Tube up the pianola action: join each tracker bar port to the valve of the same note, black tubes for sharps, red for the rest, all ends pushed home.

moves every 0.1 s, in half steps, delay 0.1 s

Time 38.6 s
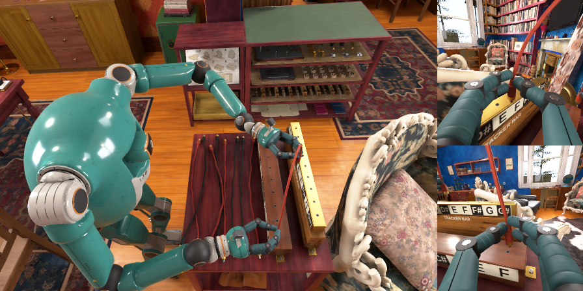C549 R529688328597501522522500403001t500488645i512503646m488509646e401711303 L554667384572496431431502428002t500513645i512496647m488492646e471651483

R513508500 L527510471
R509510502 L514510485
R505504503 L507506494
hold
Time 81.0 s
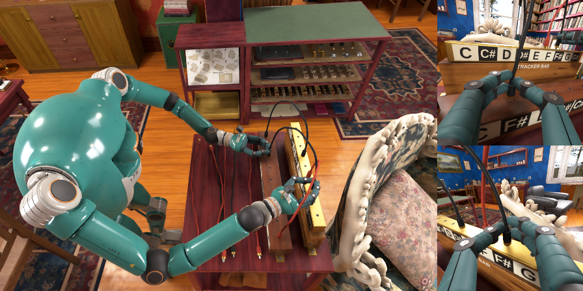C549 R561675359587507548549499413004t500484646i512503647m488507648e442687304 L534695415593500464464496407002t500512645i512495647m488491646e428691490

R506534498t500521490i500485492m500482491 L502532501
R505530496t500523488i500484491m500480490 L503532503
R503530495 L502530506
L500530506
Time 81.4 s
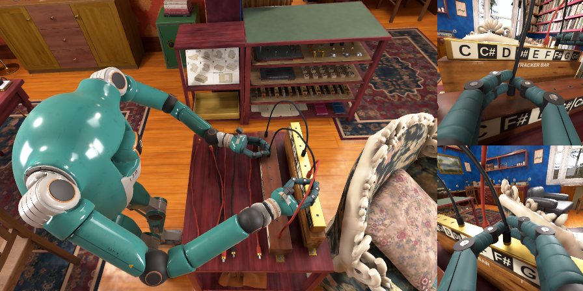C549 R561676359587505548549499413003t500484646i512502646m488507647e442687304 L534697415593499464463496407002t500513645i512495647m488491646e427693488

Rt500523489 L502530506
R503522497 L503524503
R503512497 L503512503
R503502497 L503502503
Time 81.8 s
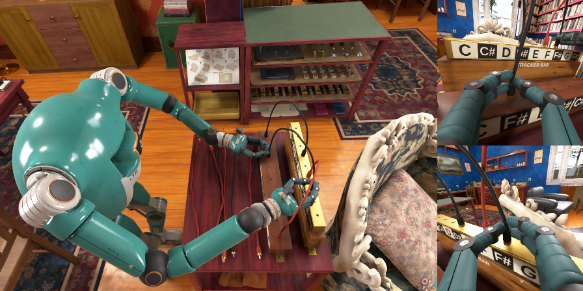C549 R561676359587506548549499413003t500484645i512502646m488506647e442687304 L533697415593499463463496407002t500513645i512496647m488491646e427693489

R503494497 L503496503
hold
R499500498 L501502502
R499504498 L501504502
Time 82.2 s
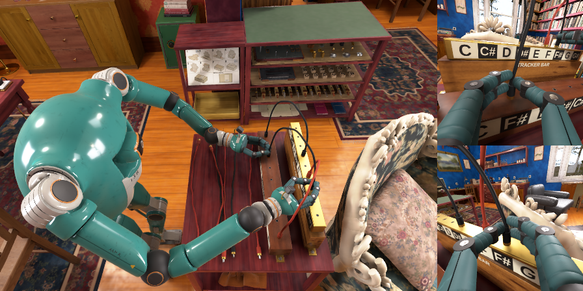C549 R561676359587508548549499413003t500484645i512502646m488506647e442688304 L534696415593501464464495407002t500513645i512496647m488491646e429691491

hold
hold
hold
R502502499t500522490i500486493m500483491 Lt500479490i500516492m500515493
R499500498t500513494i500497496m500493495 Lt500489495i500505496m500506497
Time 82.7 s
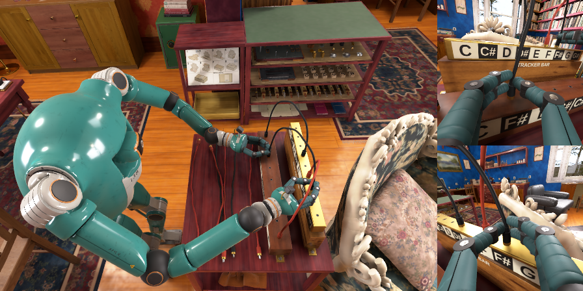C549 R561676359587508548549499413003t500484645i512502646m488506647e442688304 L534696415593501464464496407002t500513645i512496647m488491646e428691490

R494500495t500502499i500510500m500506499 L495502504t500501499i500492499m500495500
R485500490498500501500t500497500i500515501m500511500 L487502506500502500500t500506500i500487500m500491500
R466498477495498504500t500496500i500515501m500511500 L474500512504508501500t500507500i500486501m500491501
R447496468492496507500i500509501m500508500 L467494514506514500500i500491501m500494501
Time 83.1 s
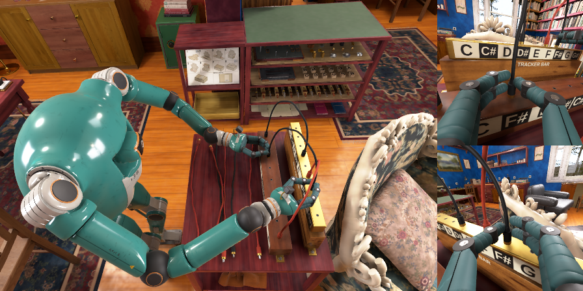C549 R560675358587508548549499413010t500483645i512510646m488511646e441688303 L532697416593501463463496407008t500515645i512490646m488488646e427691492

R430494460484492511500m500503500 L461490517511524501500t500502500i500497500
R418494453479488514500e457480410 L458488519514534504500
R408492448476486517500 L460486520518540503500
R401494447472484519500t500501500 L462486519520544503500
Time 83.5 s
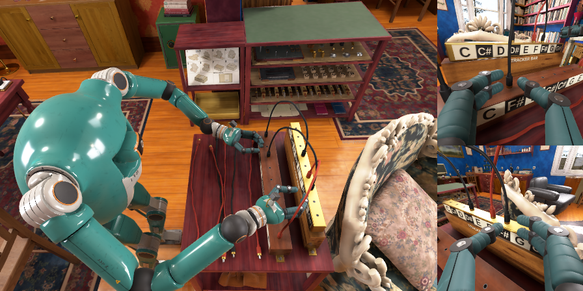C549 R545674349584520551553493416021t500480645i512518647m488518647e433688290 L524695419585506448448502415021t500520645i512482647m488482647e425682504

R401492446471484521500 L462486519520546505500
R401492446471484521500 L462486521520546505500
R404496449471484521500 L462488519520544505500
R407502454471482521500 L458488519524542505500e501442525
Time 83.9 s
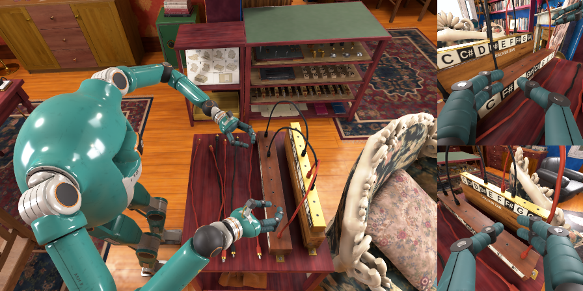C549 R523673338573543553564484424020t500481645i512518647m488518647e422677269 L515692423563518425423512438020t500520645i512482646m488482647e423666515

R415508464469482522500 L452494520531536508500e507422523
R420518475469482522500 L445500520538530508500e511402522
R430528487469482523500 L439506520544524508500
R436540496467484524500 L433514521551518510500
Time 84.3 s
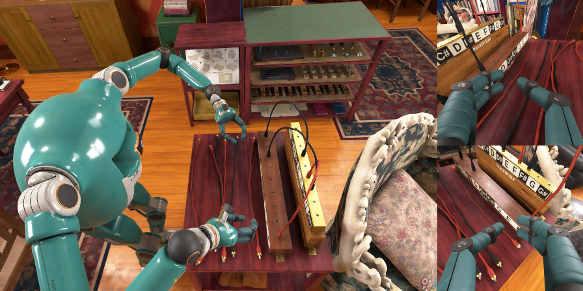C549 R504676329559565548575479437020t500481645i512518647m488518647e414663258 L504690427540539417409519464020t500520645i512482646m488482647e424649520

R440540501467484522500 L432512524553516510500
R440542503467482524500 L430514525555516509500
R440542503467482524500 L430516525555514509500
R441544505469484522500 L432516524555512509500
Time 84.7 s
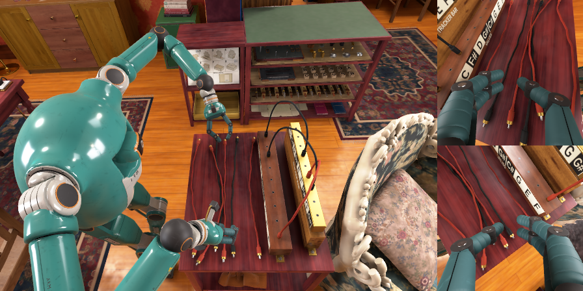C549 R489685328540584536586480452020t500481645i512518647m488518647e416655256 L488694432527570434404522484020t500520645i512482646m488482647e425627522

R441546505469484522500 L431516522555514509500
R443546504467484524500 L433518521555514509500
R445550504469484523500 L437526520553514510500
R449554504473484520500 L442534517549512511500
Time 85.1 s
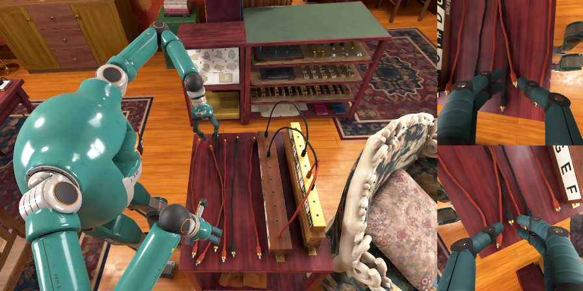C549 R476695328522596517593485468020t500481645i512518647m488518647e422654258 L473698438517592466402519503020t500520645i512482646m488482647e428623520

R459554503476486517500 L452538514541510511500
R468550503479490514500 L464538511532508511500
R480540502486494510500 L475534507521506508500
R488528501493496506500 L485524504512504505500
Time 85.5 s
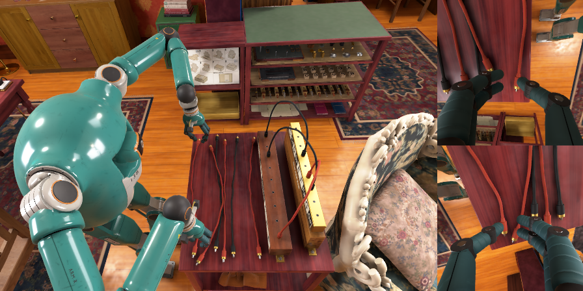C549 R466706329508600501598493480020t500481645i512518647m488518647e427659263 L463706442508600495401509514020t500520645i512482646m488482647e438628514

R494514500497498503500 L492512502507502502500
L498504501502500501500
L499502498
hold
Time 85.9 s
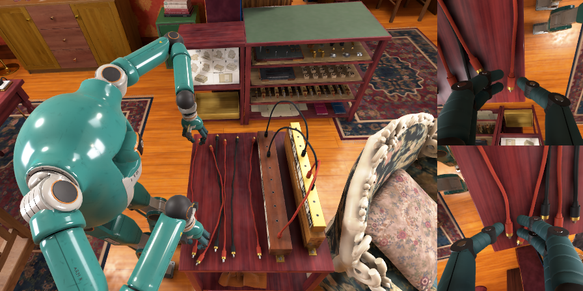C549 R464710328505600497598495482020t500481645i512518647m488518647e428661264 L461709443506600501402506517020t500520645i512482646m488482647e441631512

L500502500
R498508501 L500508500
R498516501 L501516498
R498526501500498500500 L501524498
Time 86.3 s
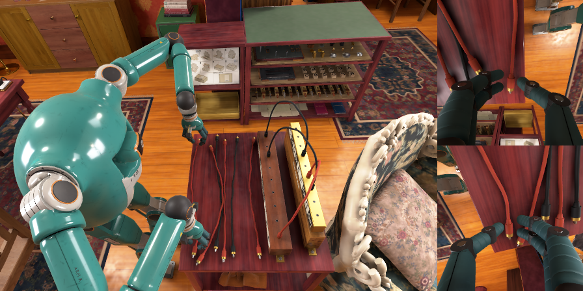C549 R464711329505600497598495482020t500481645i512518647m488518647e428661264 L460711443506600501402506516020t500520645i512482646m488482647e441631512

R500528500 L499528498
R500522500 L500524500
R500514500 L500514500
hold
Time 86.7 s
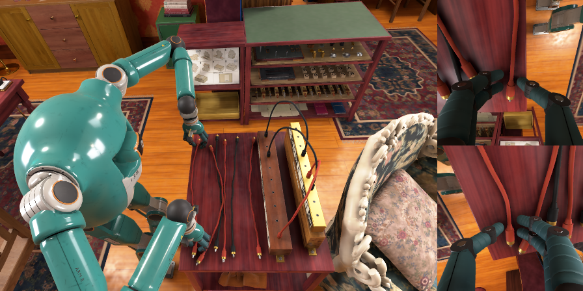C549 R464716329505600497598495482020t500481645i512518647m488518647e427663264 L461715442506600501402506516020t500519645i512482646m488482647e442635511

hold
Rt500499501 Lt500500501
Rt500498501
R502506499499498498500t500502501i500495500m500495500 L502504499500504500500t500498501i500504500m500505500
R502502501499486498500t500503501 L502504499500516500500t500496501i500505500m500506500
